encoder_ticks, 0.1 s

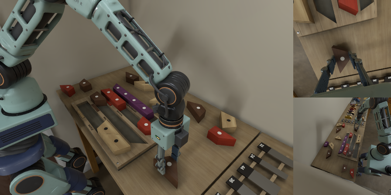R joints 47 45 -16 89 15 47 -160, 328 -472 46, 0 -2 -100, 100 3 0, 49. Torso joints 382. Base. Camera 75 -695 537, 50 65 -57, 78 -62 -3
2580,2563,1869,3061,2218,2581,227,49,382,0,0,2048

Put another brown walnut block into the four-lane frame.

2579,2557,1869,3062,2216,2585,228,40,382,0,0,2048
